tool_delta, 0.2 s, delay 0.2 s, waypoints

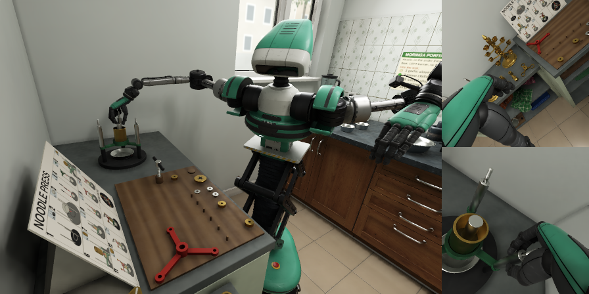R -513 365 1119, 0 100 0, -90 0 -43, 13, tips 15 32 124, 24 59 125, 6 61 125, -10 43 56, -22 42 51. L 447 217 519, 0 100 -1, 90 1 43, 96, tips 15 12 123, 21 -106 124, 4 -106 125, -13 -107 122, -28 -104 102. Base. Camera 539, 2 39 92, 100 -5 0

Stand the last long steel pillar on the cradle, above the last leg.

R500500501500500500511t500494500i500508500m500507500r500499501l500499501 L499500500500500499500 B500500501
